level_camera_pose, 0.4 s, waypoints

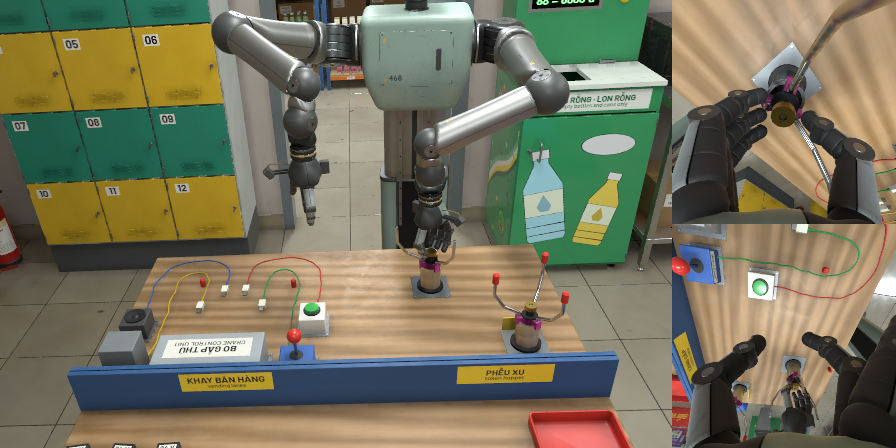R -105 697 1238, 0 100 0, -20 0 98, 38, tips 0 -29 145, 23 103 129, 0 27 146, -23 103 129. L 206 869 1316, 4 100 4, -70 6 -72, 37, tips 0 28 145, 23 -26 146, 0 -26 147, -23 -26 147. Base. Camera 996, -3 51 86, 100 5 0
R474674560500600500480500598038t500500500i500500500m500500500r500500500 L551717579504600504430506428037t500500500i500500500m500500500r500500500 B500500500

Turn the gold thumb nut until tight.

R474674560500600500480500598039 L552717579500600506514506401036i500501500
